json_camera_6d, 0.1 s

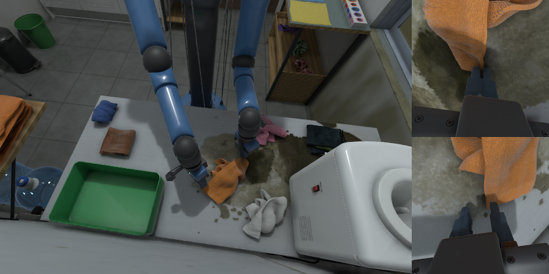R -22 177 753, 18 64 75, 63 51 -59, 30. L 166 75 816, 8 61 79, -49 -67 57, 3. Base. Camera 1540, 2 -46 -89
{"right": {"position": [-0.022, 0.177, 0.753], "rotation": [0.759, -0.573, 0.309, 0.626, 0.510, -0.591], "gripper": 0.030}, "left": {"position": [0.166, 0.075, 0.816], "rotation": [-0.869, 0.429, -0.245, -0.488, -0.665, 0.565], "gripper": 0.003}, "base": [0.000, 0.000, 0.000]}

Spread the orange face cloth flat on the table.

{"right": {"position": [-0.011, 0.190, 0.752], "rotation": [0.731, -0.601, 0.323, 0.656, 0.487, -0.577], "gripper": 0.030}, "left": {"position": [0.166, 0.074, 0.816], "rotation": [-0.869, 0.429, -0.246, -0.488, -0.666, 0.565], "gripper": 0.005}, "base": [0.000, 0.000, 0.000]}
